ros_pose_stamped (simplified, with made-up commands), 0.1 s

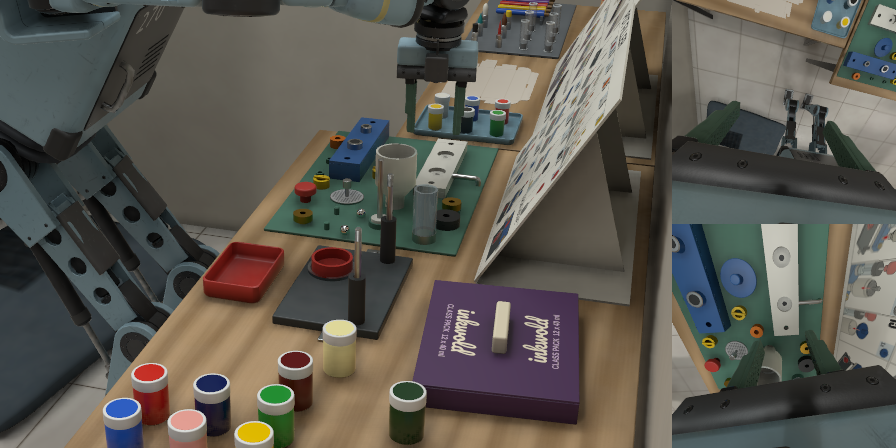R 589 -148 108, 0 -2 -100, 99 15 -1, 55. L 353 238 356, 0 0 -100, 0 -100 0, 110. Camera 849 -1649 703, -23 86 -45, 96 26 1
right_pose: {position: {x: 0.5887, y: -0.1481, z: 0.1081}, orientation: {x: 0.652, y: 0.758, z: -0.010, w: 0.006}}
right_gripper: {position: 0.0548}
left_pose: {position: {x: 0.3529, y: 0.2379, z: 0.3559}, orientation: {x: -1.000, y: 0.000, z: 0.000, w: 0.000}}
left_gripper: {position: 0.1100}

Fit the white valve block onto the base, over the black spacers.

right_pose: {position: {x: 0.5891, y: -0.1050, z: 0.0782}, orientation: {x: 0.694, y: 0.720, z: -0.006, w: 0.004}}
left_pose: {position: {x: 0.3528, y: 0.2381, z: 0.3559}, orientation: {x: -1.000, y: -0.001, z: 0.000, w: 0.000}}
